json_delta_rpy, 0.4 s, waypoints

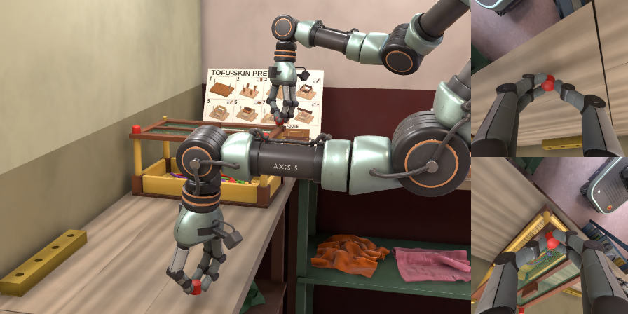R 521 -514 994, 5 15 -99, -70 71 7, 8, tips 0 -11 143, 12 13 146, -12 15 146. L 564 164 840, 12 -13 -98, 51 86 -5, 10, tips 0 14 144, 12 -12 146, -12 -13 146. Base. Camera 316 975 1278, 21 -94 -26, -98 -21 0

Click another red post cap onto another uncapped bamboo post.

{"right": {"position": {"x": 0.2, "y": 0.8, "z": -5.0}, "rotation": {"roll": 0.5, "pitch": 0.3, "yaw": 0.0}, "grip": 0.00, "thumb": {"thumb_x": 0.0, "thumb_y": 34.0, "thumb_z": -23.2}, "index": {"index_x": 0.0, "index_y": -29.3, "index_z": -15.7}, "middle": {"middle_x": 0.0, "middle_y": -30.9, "middle_z": -16.4}}, "left": {"position": {"x": 1.2, "y": -1.6, "z": 0.0}, "rotation": {"roll": 0.1, "pitch": 0.0, "yaw": 0.0}, "grip": 0.00, "thumb": {"thumb_x": 0.0, "thumb_y": -24.6, "thumb_z": -12.6}, "index": {"index_x": 0.0, "index_y": 22.9, "index_z": -11.9}, "middle": {"middle_x": 0.0, "middle_y": 20.8, "middle_z": -9.2}}}
